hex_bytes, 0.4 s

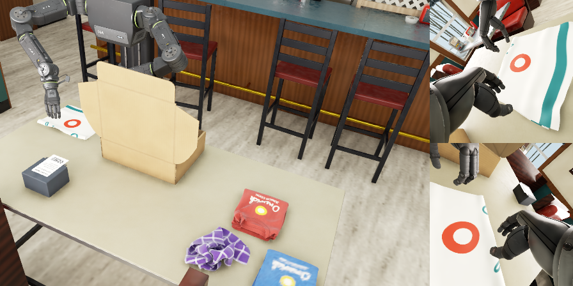R -644 962 1505, -1 100 0, 35 1 -94, 34, tips 12 16 105, 18 62 105, 3 63 105, -11 63 102, -23 64 92. L -467 966 1517, 0 100 -1, 88 0 47, 34, tips 12 -16 104, 18 -62 105, 3 -63 105, -11 -63 103, -23 -65 92. Base. Camera 1031, 5 58 82, 100 -9 0

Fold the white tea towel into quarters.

9599978008068085779308008008008008008008008008008008008008008008008BA8D880280D7F6B1A92F800800800800800800800800800800800800800800800800800800
